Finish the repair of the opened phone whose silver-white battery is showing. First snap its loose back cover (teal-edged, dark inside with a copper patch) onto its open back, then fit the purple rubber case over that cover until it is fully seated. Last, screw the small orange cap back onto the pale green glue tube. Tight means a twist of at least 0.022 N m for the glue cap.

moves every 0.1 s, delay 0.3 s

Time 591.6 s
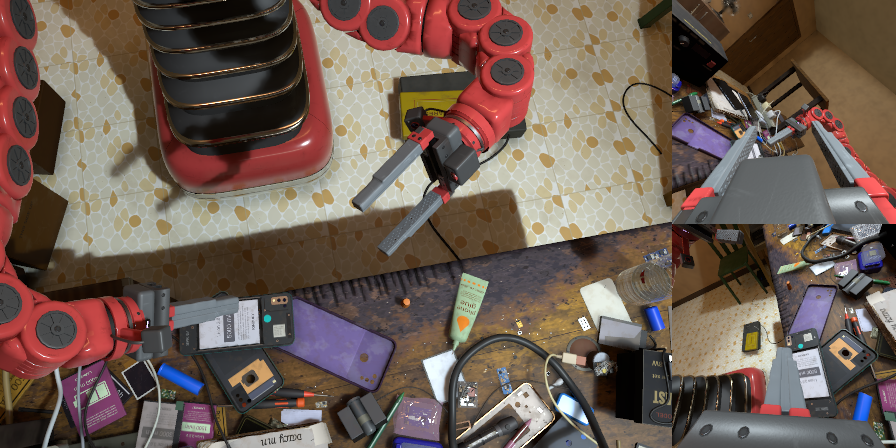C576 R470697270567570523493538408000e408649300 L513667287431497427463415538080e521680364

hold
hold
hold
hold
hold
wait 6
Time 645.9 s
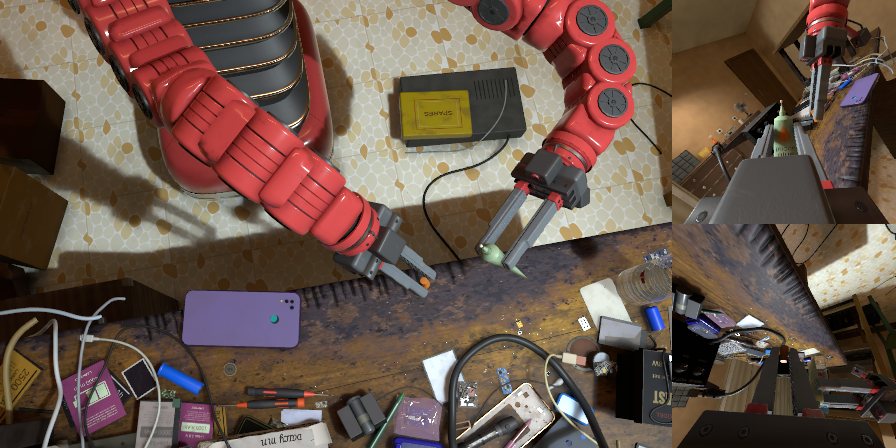C576 R534688277567568470543497590014e454660329 L551681281439501421434556551028e559675372

R515451518493492477500e486512502
R516464515494493480500
R516480510496495486500
R515494505498497491500 L499498501
R512503502
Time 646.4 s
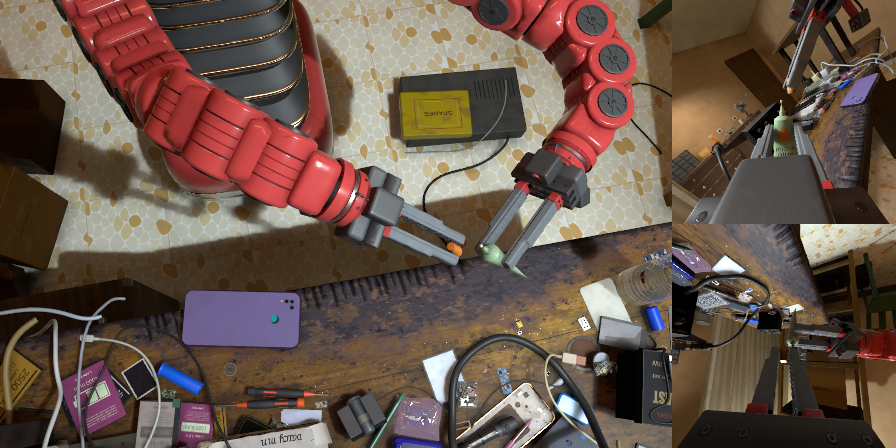C576 R540669283586543473532495595014e448664330 L551681281439501421434556551028e559675372

R507505501
hold
R501500501499500499500
R500499501
hold
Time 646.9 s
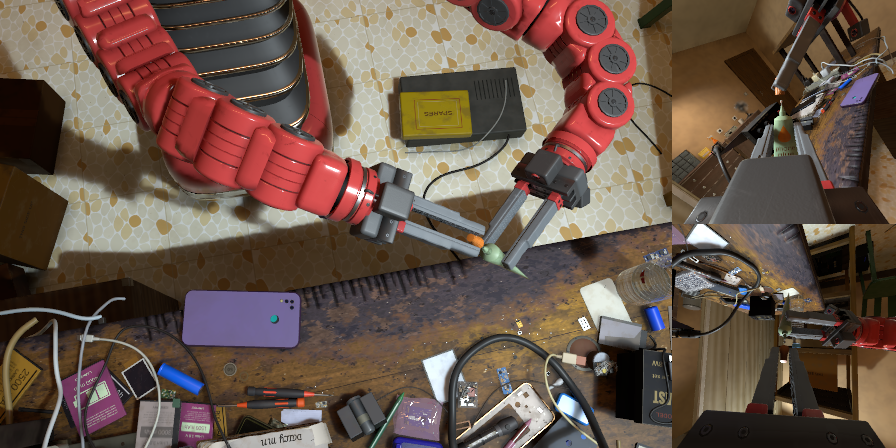C576 R545669284590536475529494596014e449667331 L551681281439501421434556551028e559675372

hold
hold
R501502500500500500496
R503506500500500500509
R504508499
R504508499
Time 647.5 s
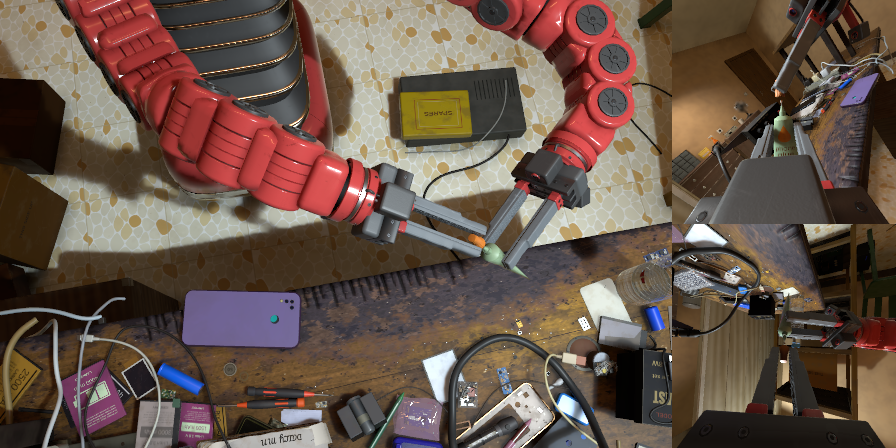C576 R545669284590535475529494596014e450667332 L551681281439501421434556551028e559675372

R504507499
R504506500
R505506500
R504505500
R503503500
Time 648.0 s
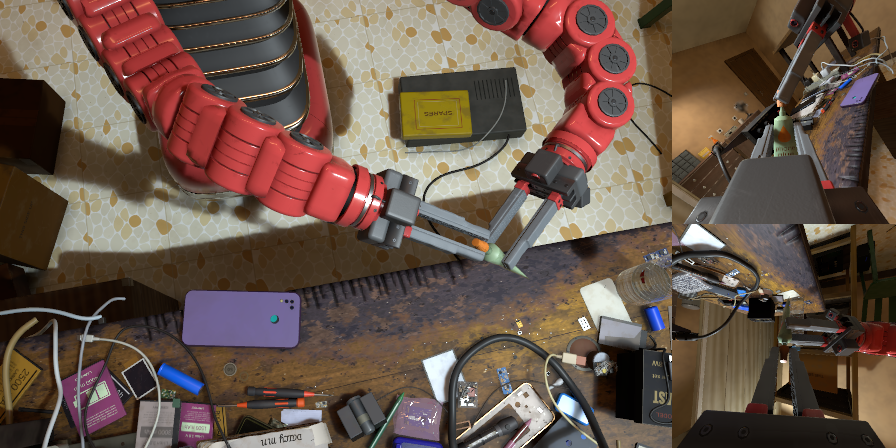C576 R547673284590535475529494596015e451668332 L551681281439501421434556551028e559675372

hold
hold
R500500501500500501500
hold
hold
hold
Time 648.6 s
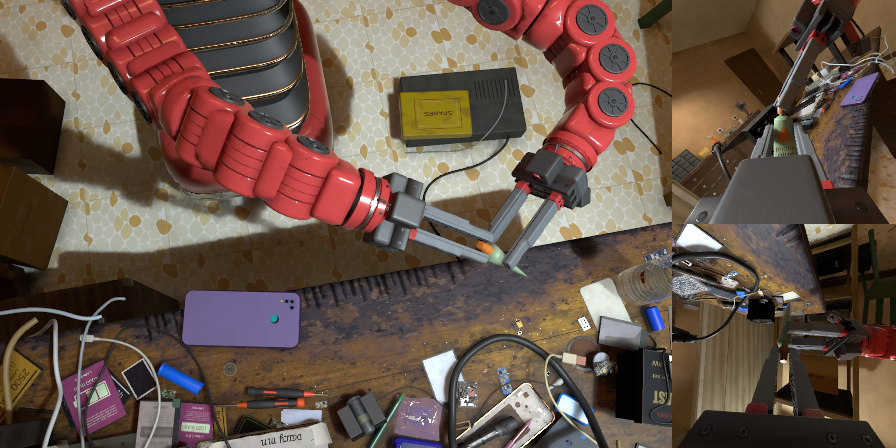C576 R548675283590535475529494596015e452668332 L552681281440501420434556551028e559675372

R499499501500500500510
R499499501500500500507
hold
hold
R499499501501500501500
R499499501502499507500
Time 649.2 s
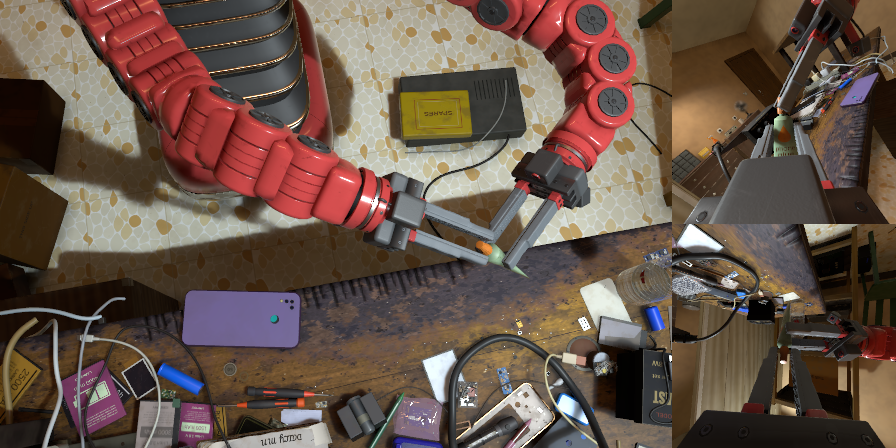C576 R548675283590536475529495596022e452668332 L551681281439501421434556551028e559675372

R499500501504499515500
R499500500506499521500
R498501500507499524500
R498500500508499525500
R498500501508499526500
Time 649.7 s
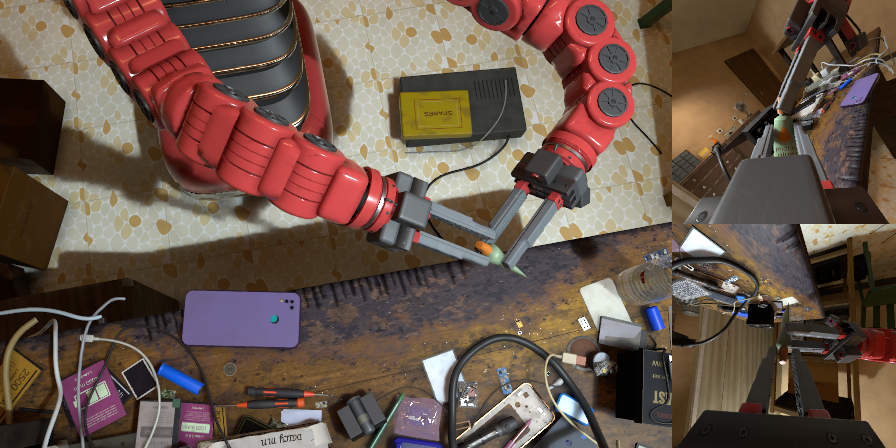C576 R549675284585547477528495596022e456662330 L551681281439501421434556551028e559675372

R497499501508499526500
R497499502505497526500
R497499503492484522500
R497498504478468517500
R496499502467455513500
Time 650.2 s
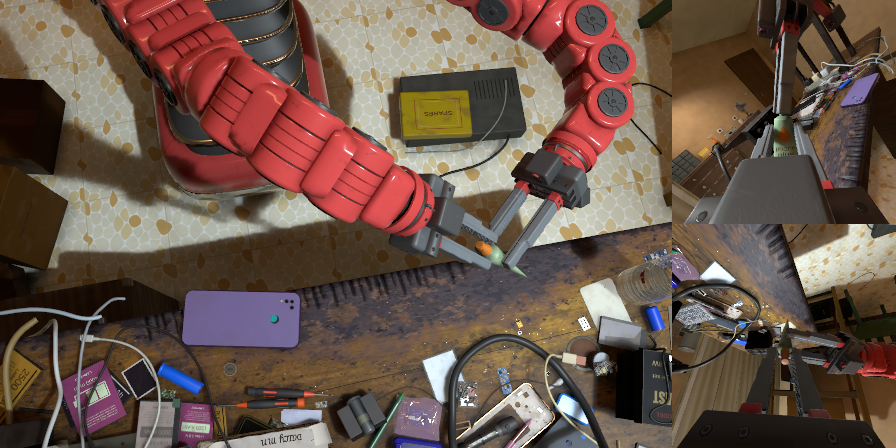C576 R549676283566574485529494596022e469639327 L551681281439501420434556551028e559675372

R498497501462449510500
R498497501461447509500
R499498501461446509500
R499498501461447508500
R499498500462448508500
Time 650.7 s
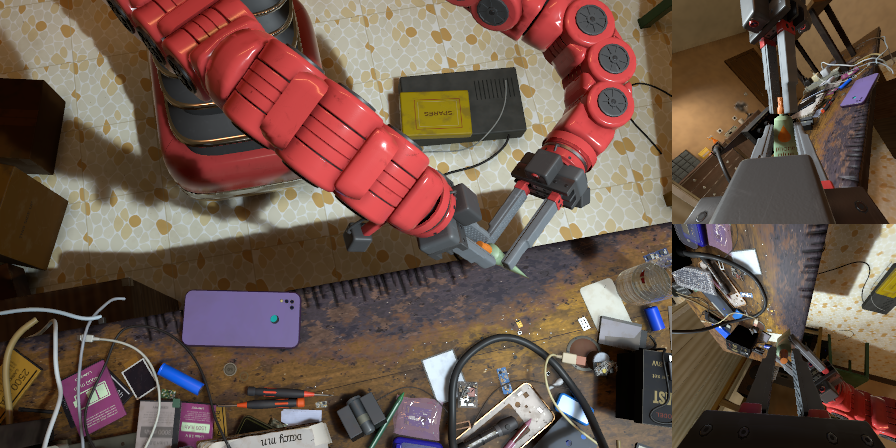C576 R548676283558580487475533591022e473632326 L551681281439501421434556551028e559675372

R499498501462448508500
R499498501462447508500
R499498501461446508500
R499498502462446508500
R498498501470458506500
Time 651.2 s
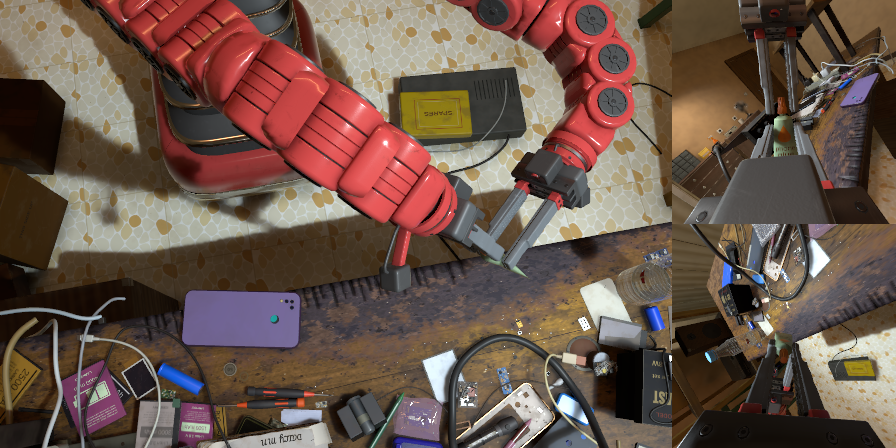C576 R548676283558581487424559527022e472632324 L551681281439501421434556551028e559675372

hold
hold
R499499501497496500500
hold
hold
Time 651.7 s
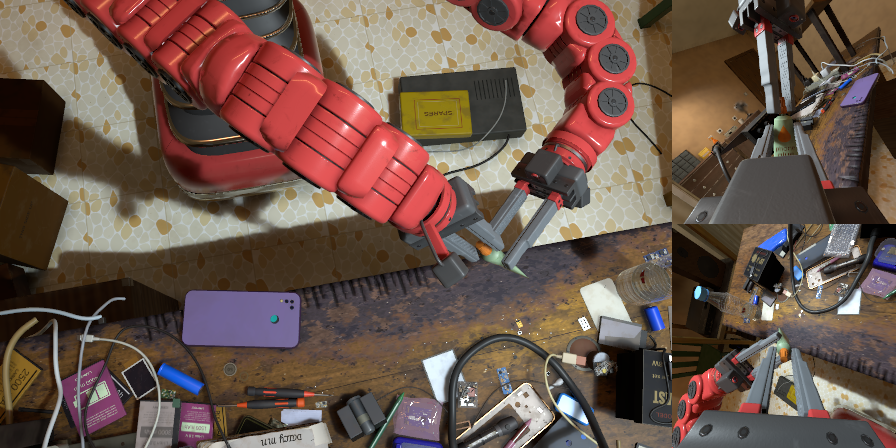C576 R548676283558580487421552466022e471631324 L551681281439501421434556551028e559675372

hold
R499498501500500500497
R499498501500500500496
hold
R499499501
hold
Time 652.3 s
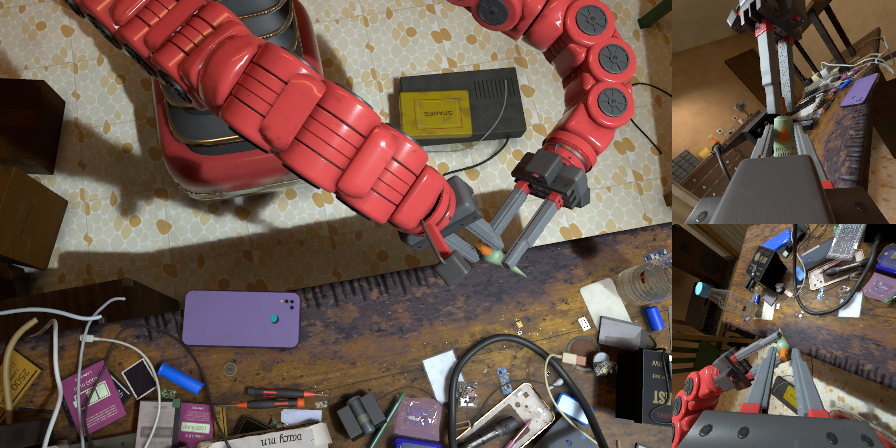C576 R548676283558580487422551465022e470631324 L551681281439501421434556551028e559675372

hold
hold
R499498501500500500497
hold
R499498501500500500497
hold
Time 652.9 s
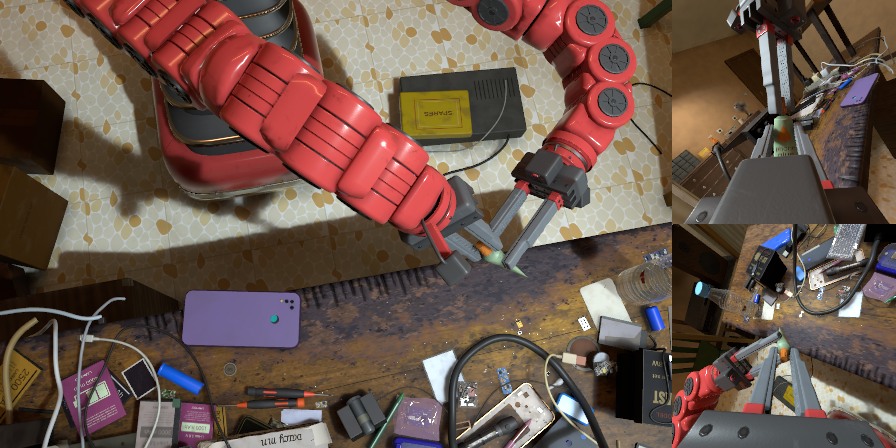C576 R548676283558580487422551465016e470631324 L551681281439501421434556551028e559675372

hold
R499499501501501500500
R499499501510514498500
R499499501522531495500
R499499501532546493500
R499498501538553491500
R499498501540556491500
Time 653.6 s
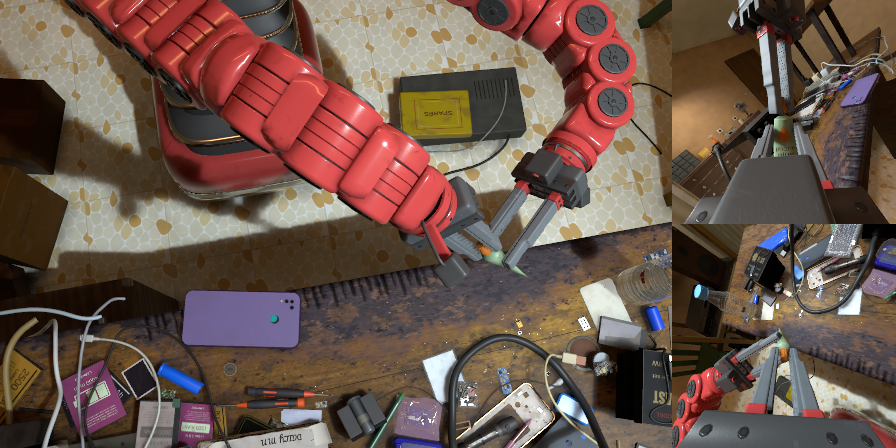C576 R548676283558580487419555478015e471631324 L551681281439501421434556551028e559675372

R499498501541557491500
R499499501542557491500
R499499501542557491500
R499499501542557491500
R499499501542557491500
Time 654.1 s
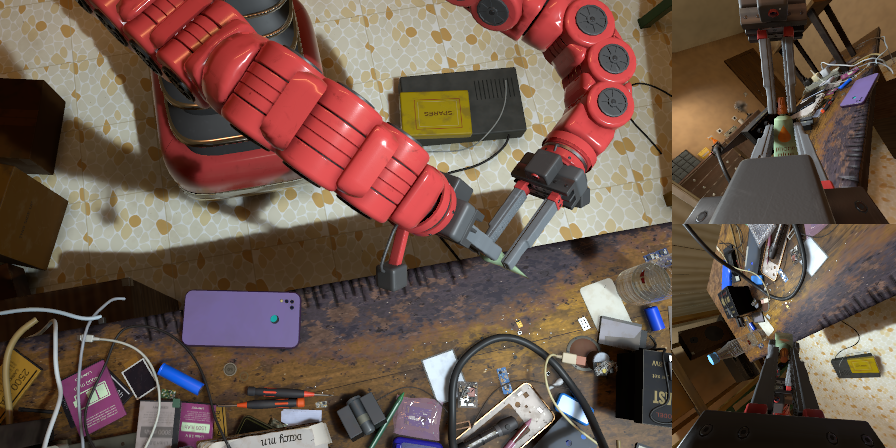C576 R548676283558580487443552563015e472632325 L551681281439501421434556551028e559675372

R499498501542557491500
R499499501542557491500e506494505
R498499501542557491500
R499499501542557492500
R499498501542558492500
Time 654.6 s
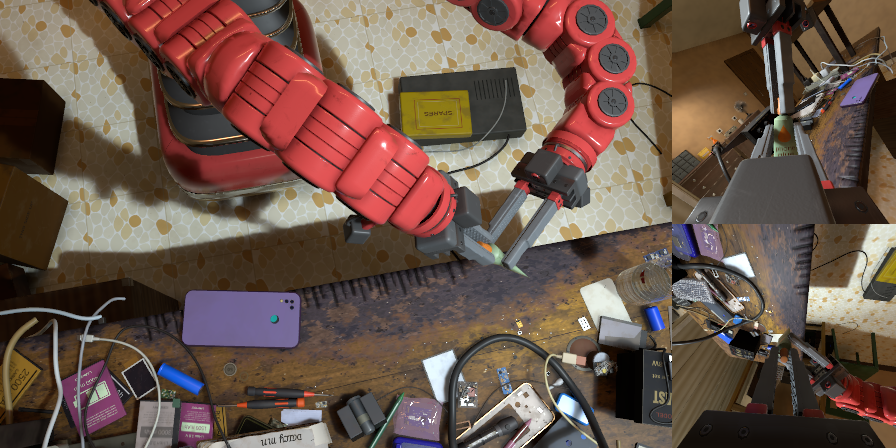C576 R549676283559580487514506599015e472632325 L551681281439501421434556551028e559675372

R498499501542558492500
R498499502541557491500
R499498501540556491500e510467512
R499498502540556491500e509470509 Le504494500
R498498502541556491500e505478505
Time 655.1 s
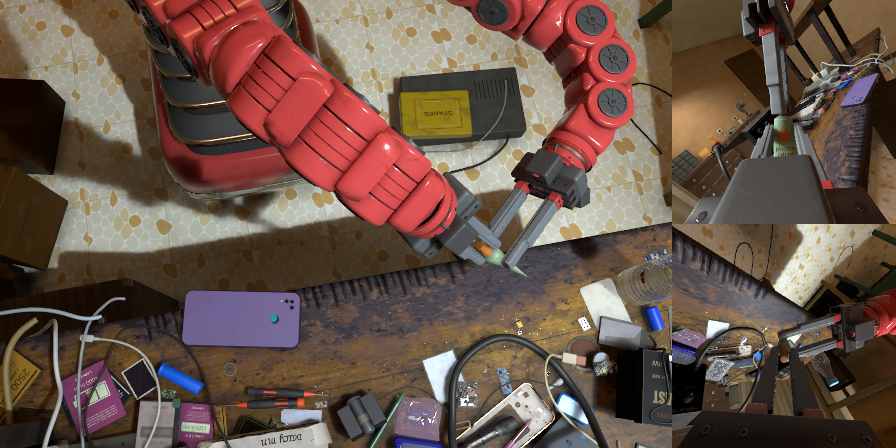C576 R548676283558580487574455550015e475628329 L551681281439501421434556551028e559675372

R499498503540556492500e504489502
R498499502540555492500e502497500 Le502498499
R498499501540555492500e502498498
R498500501540555491500e501498499 Le501502499
R499498501540555491500e501499498
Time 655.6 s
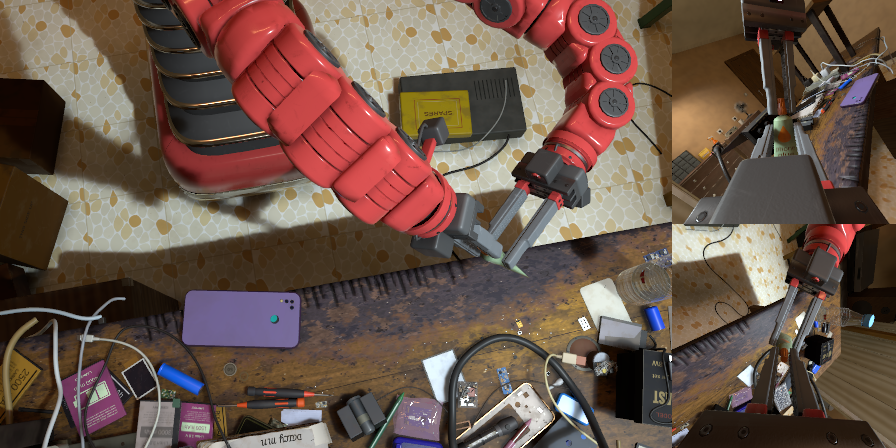C576 R549676283558580487571442461015e477620331 L551681281439500421434556550028e560673373

R498499502540555491500e502499500
R498498501539554491500e501498498 Le501501499
R498499501539554491500e501500499
R498499501535548492500e501499498 Le501502499
R499498501525534495500
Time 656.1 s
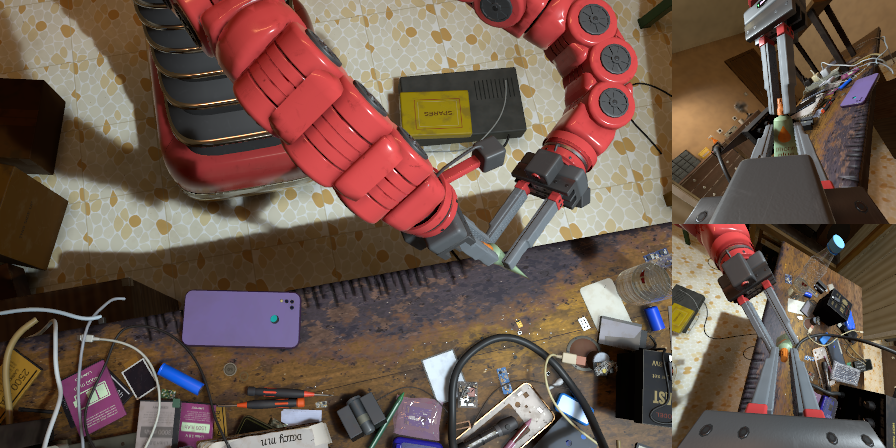C576 R549676283558580487512475404015e477620332 L551681281439501421434556551028e560673373

hold
R499498502505507499500
Re499502498
hold
hold
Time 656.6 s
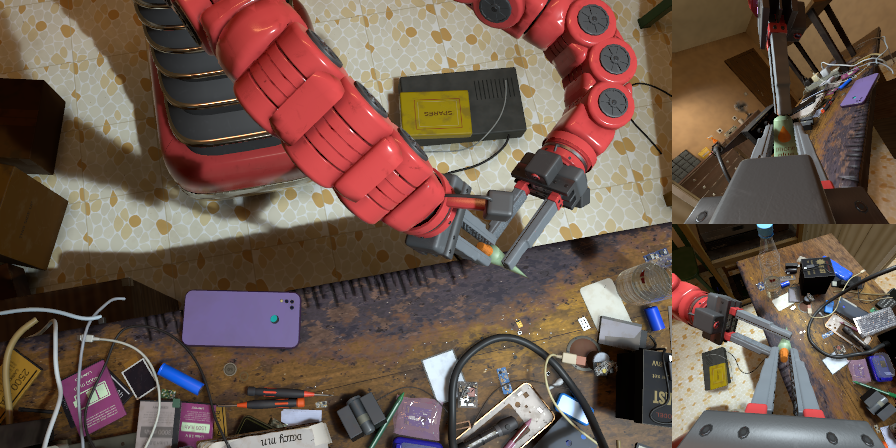C576 R549677283558581487469507405015e477619331 L551681281439501421434556551028e560674373

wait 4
R498498502
hold
hold
hold
R499498502500500500507 L499498501500500500497
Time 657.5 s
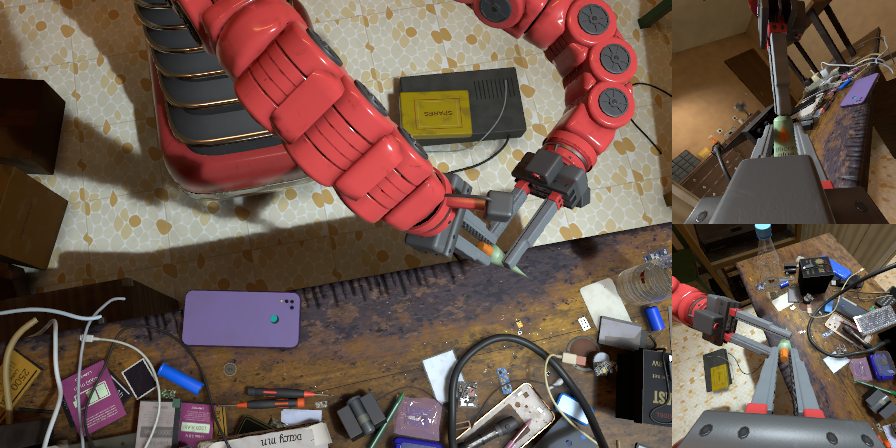C576 R549676283558580487469507405015e477620332 L551681281439501421434556551028e560674373

hold
hold
R498499501
R498499501499499500500
R498499500490486502500
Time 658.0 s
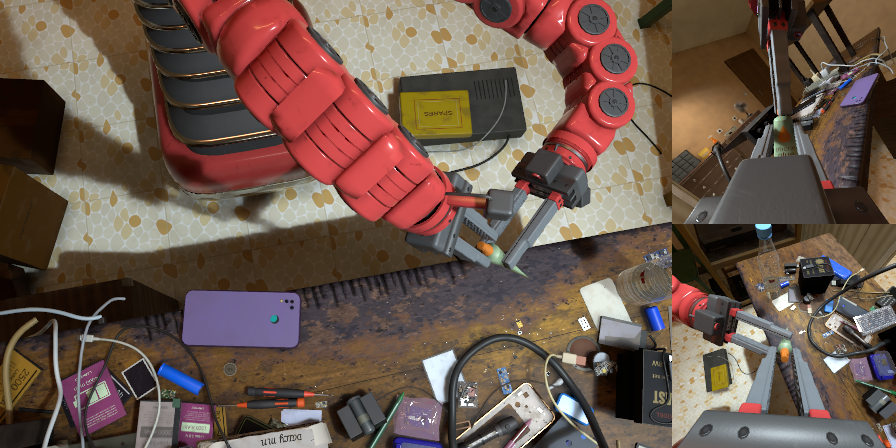C576 R549676284558580487469507405022e477620332 L551681281439501421434556551028e560674373

R498498501478469504500
R498499501468455507500
R499500502462447508500
R499501502460444509500
R499499501459443508500
R499498501459442508500 L498498501
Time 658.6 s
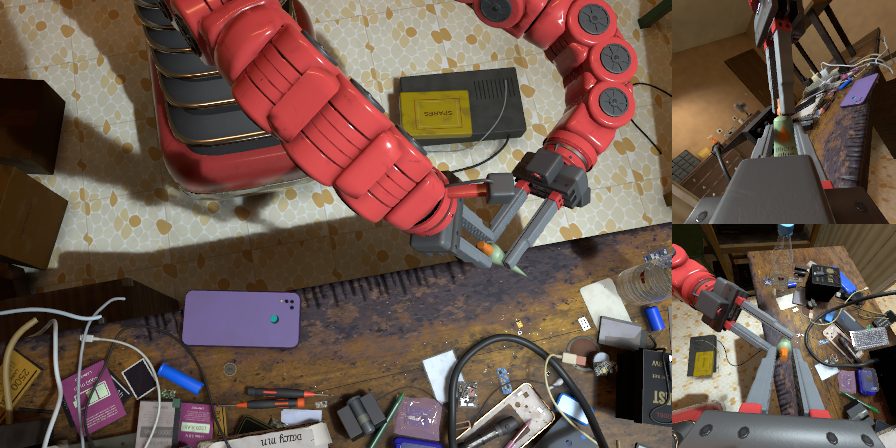C576 R548676283558581487499484401022e475628329 L551681281439501421434556551028e560674373

R498500502460443509500
R499498501459442509500
R499497501459443509500
R499497501459442509500 L499498501
R499498501459443509500
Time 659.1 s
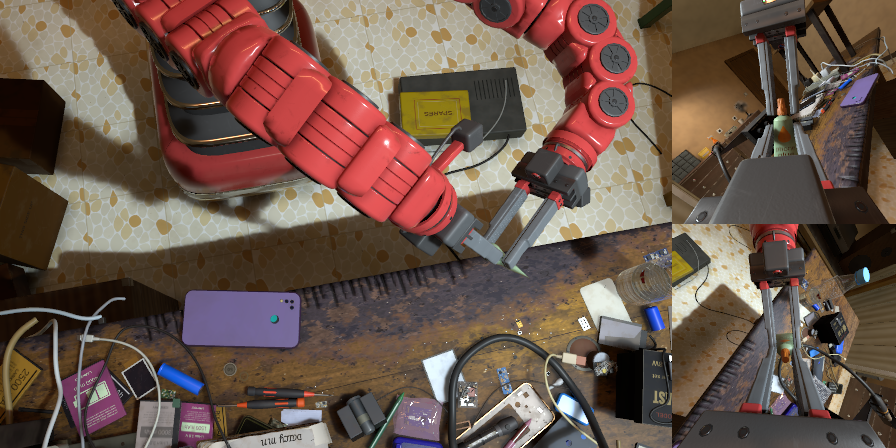C576 R549677284558581487566444449022e473632326 L551681281439501421434556551028e560674373

R499498501459442509500
R498498501459443509500
R499498501459443508500
R499498501459443508500
R498499500458443509500
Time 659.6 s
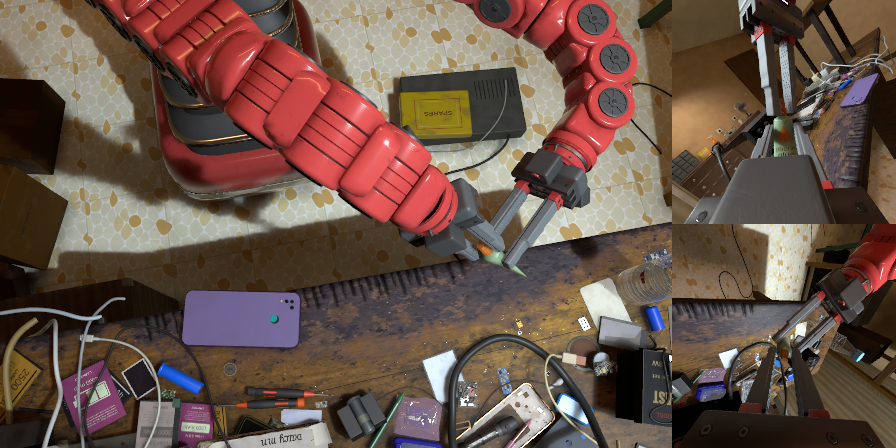C576 R549677284558581487577451540022e472632325 L551681281439501421434556551028e560674373

R499498501458442509500
R499498501458442509500
R499498501459443509500
R499499501459443509500
R498500501459443509500e499496497
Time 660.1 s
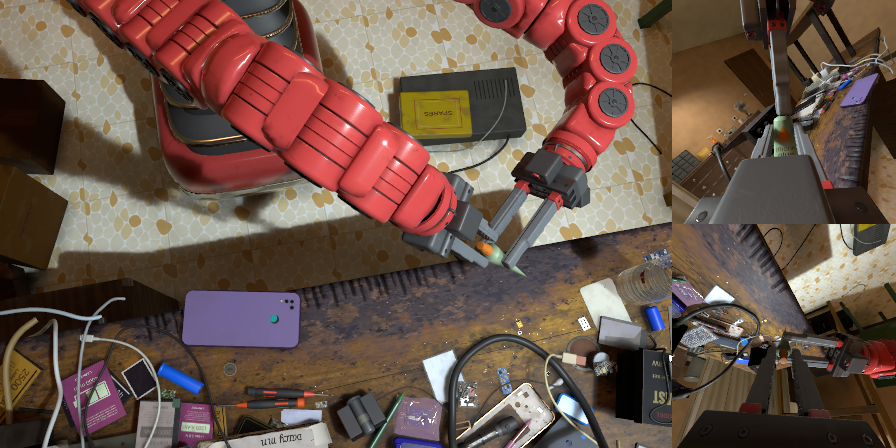C576 R549676284558580487523499597022e470631324 L551681281439501421434556551028e560674373

R498499502458443509500
R498498501458443509500
R499498501458443509500
R499499501459444509500
R499499501469456507500
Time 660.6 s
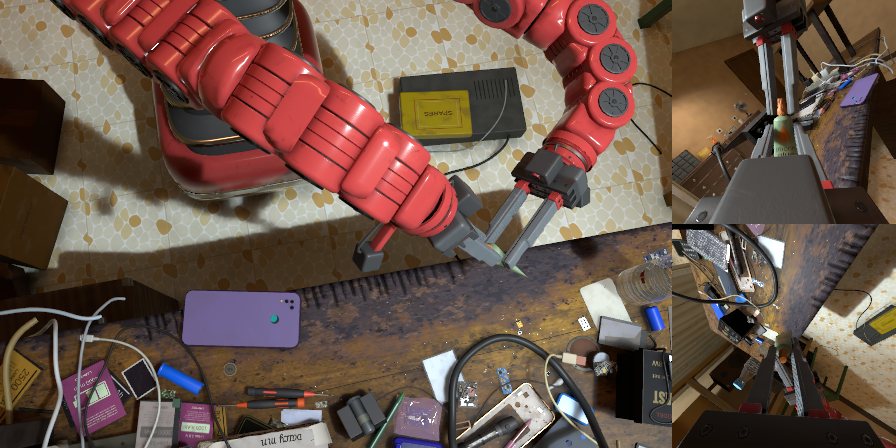C576 R548676284558580487450548572022e470630323 L551681281439501421434556551028e560674373

R498498501481473504500
hold
hold
hold
hold
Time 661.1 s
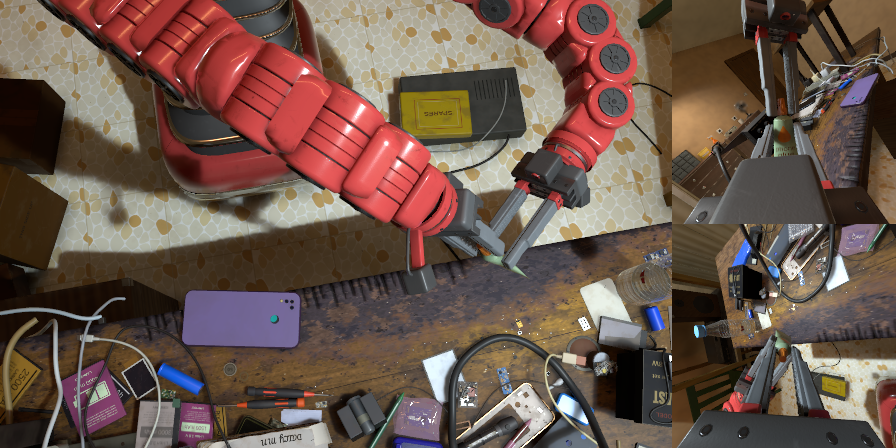C576 R549677284558581487419559507022e469627322 L551681281439501421434556551028e560674373

R499499501500500500497
R499499501500500500496
hold
R499498501500500500497
hold
R498498501500500500497
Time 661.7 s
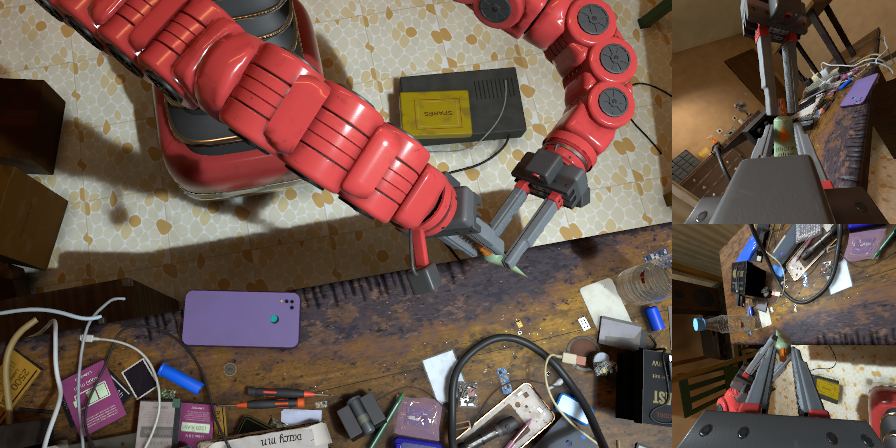C576 R549677284558581487419559504018e468627322 L551681281439501421434556551028e560674373

hold
hold
R498499501500501499500
R499499501510514497500
R499499501523532495500
R499499501535548493500
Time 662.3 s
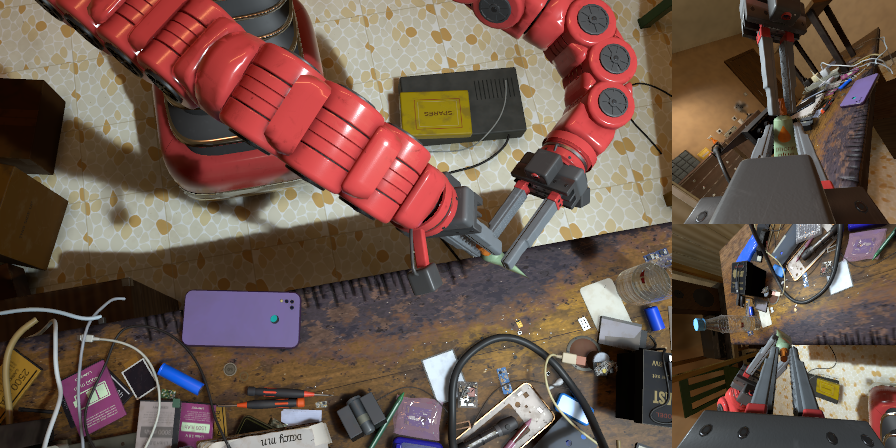C576 R549676284558580487419559504015e468627322 L551681281439501421434556551028e560674373

R499499501540556492500
R498499501542559491500
R498499501543560491500
R498499501544560490500
R498499501544560490500
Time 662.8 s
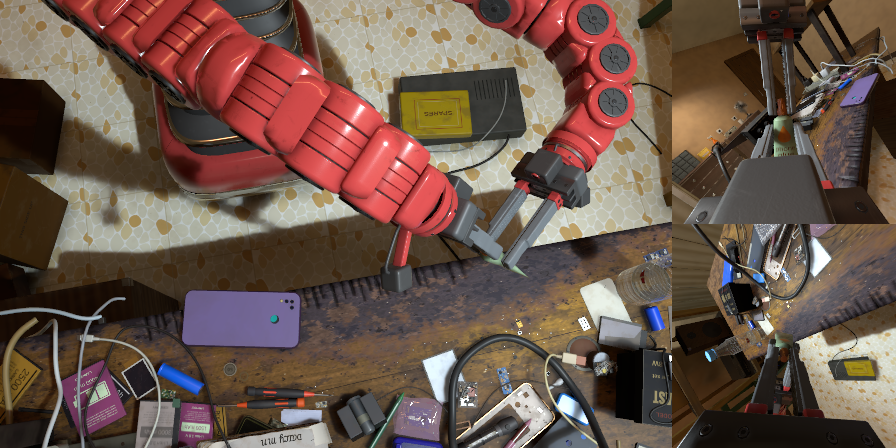C576 R549676283558580487440553560015e470629323 L551681281439501421434556551028e560674373

R498500502544560490500
R499500502544560491500
R499500502544560491500
R499499502544560491500
R499499501544560490500 L499498500
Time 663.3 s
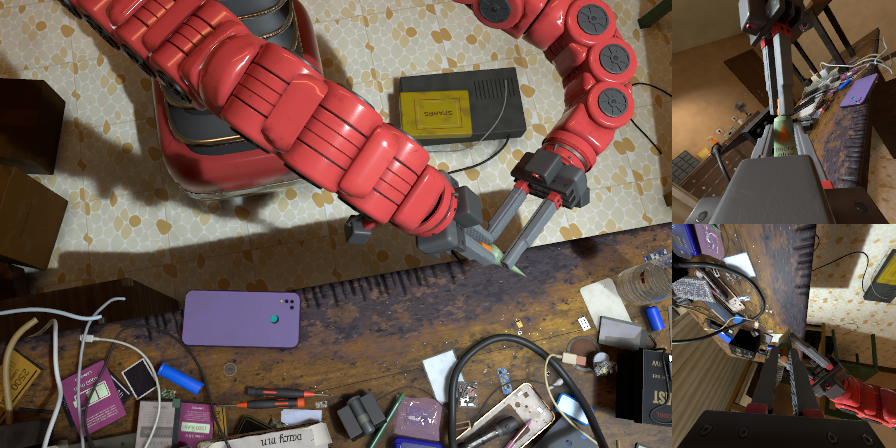C576 R549676283559580487514506599015e471632324 L551681281439501421435556551028e560674373

R499499501544560490500
R499498501544560490500
R499498502544560491500
R499498502544560491500
R499498502544560491500
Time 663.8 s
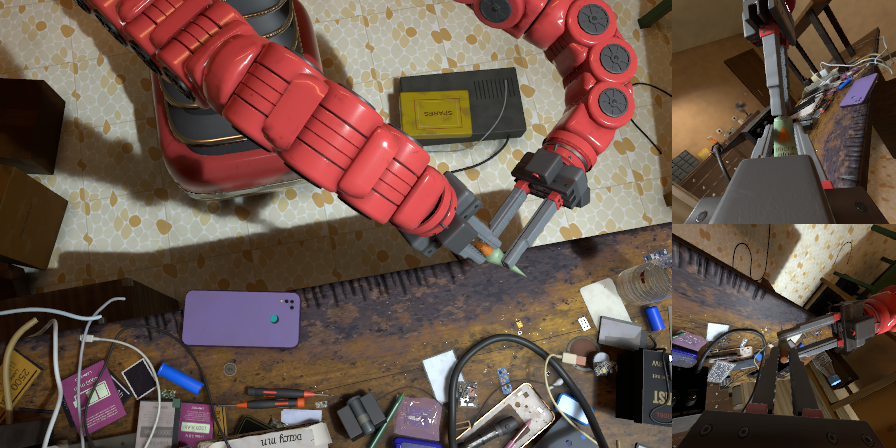C576 R549677283558580487575453546014e472632325 L551681281439501421435556551028e560674373

R499498502544560490500
R499499502544560490500e506495506
R499499502544560490500
R499498502544560491500
R498498502544560491500
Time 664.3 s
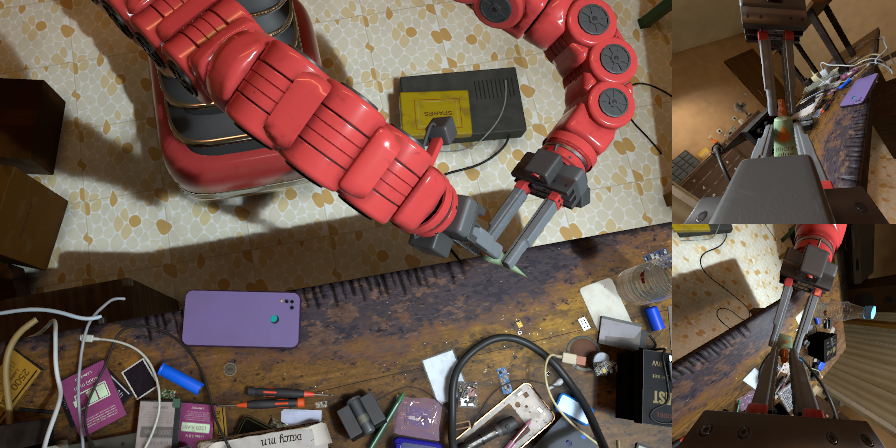C576 R549677283558580487566444450014e473632326 L551681281439501421435556551028e560674373

R498499501544560491496
R498499501542559491508
R499498501540556491500e509464510
R498498503533546493500
R499498503521530496500
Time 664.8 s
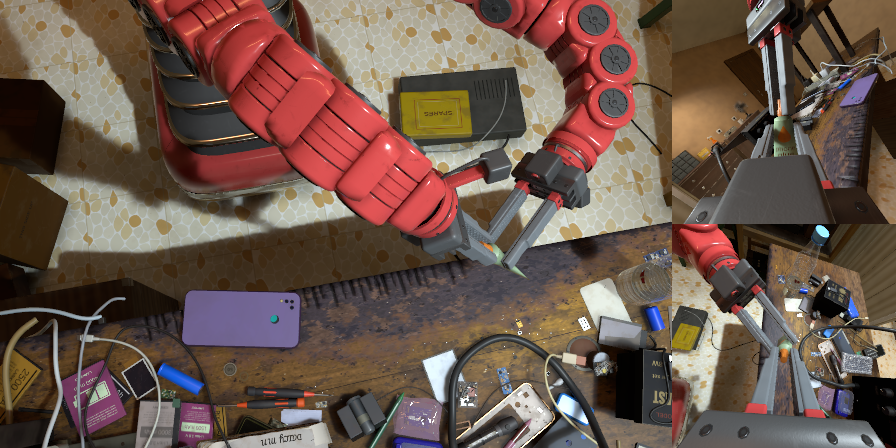C576 R549677283558580488496487401015e476626329 L551681281439501421435556551028e560674373

R498499503510515498510
hold
hold
hold
hold
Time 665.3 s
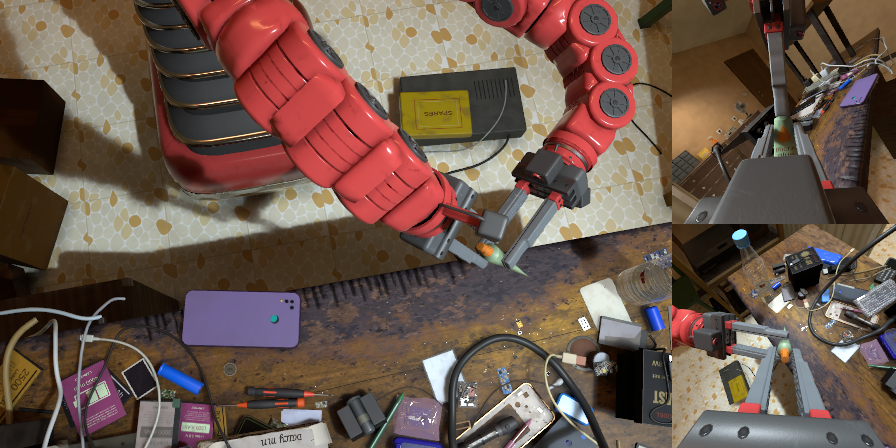C576 R549676283559580487451522416026e478616332 L551681281439500421434556551028e560673373

hold
R490489503e497500503 Le502498500
R481480505500500501506e493497508 Le502498500
R466478505499501505500e491498514
R453483503498503509513e488502514 L498499501501500499500e502499499
R441494502498504514500e487508514 L497503497507497499500e490506496
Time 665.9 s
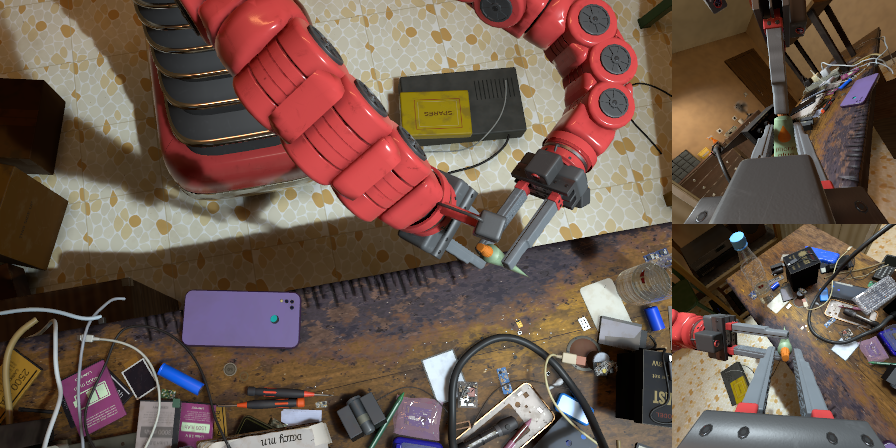C576 R547675284558580487450523416026e477616333 L551681281439500421434556551028e560673373

R433500499497505517507 L497508493513494498500
R430503499497505519500 L496513490519491498500
R429505499497505520504 L496515489521489498500
R438503500497505518500 L497516489522489498500
R450503500498504515500 L498515489522489498500
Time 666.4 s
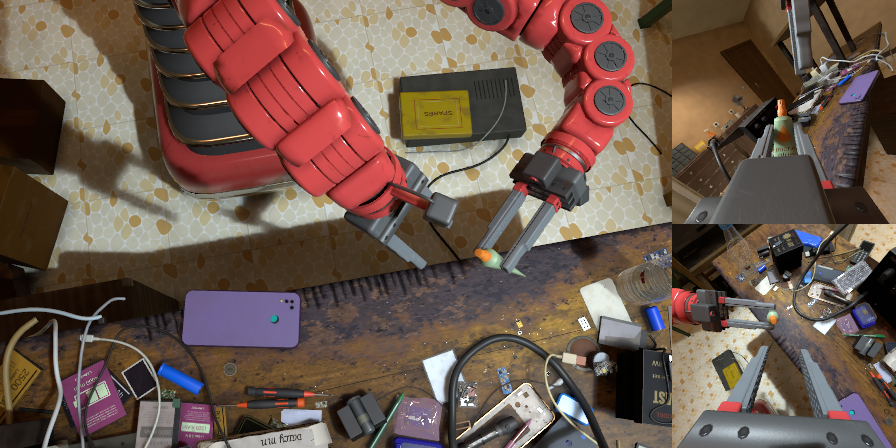C576 R526672284544588482443511418046e471619340 L551683280443511419433551554028e555676371

R466501499498503510500 L498516489522489498500
R480501501e496506497 L498515489522489498500
R489500501500501503500 L497515490522489498500
L497514490522489498500
L497515491522489498500
